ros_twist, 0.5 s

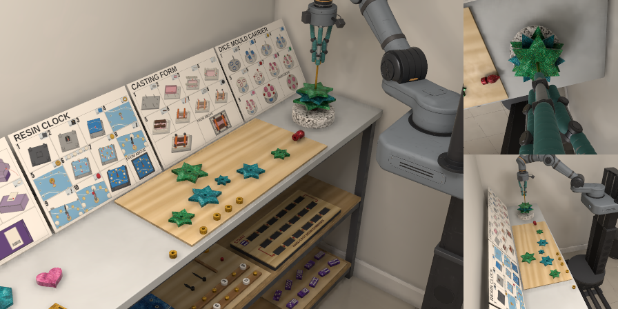R 617 -289 242, 0 0 -100, 49 -87 0, 20. Base. Camera -410 1488 1075, 53 -67 -52, -78 -63 1

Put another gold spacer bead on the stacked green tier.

twist: {linear: {x: -0.002, y: 0.001, z: -0.166}, angular: {x: 0.00, y: -0.01, z: -0.02}}
gripper: {position: 0.016}
cmd_vel: {linear: {x: 0.000, y: 0.000}, angular: {z: 0.000}}
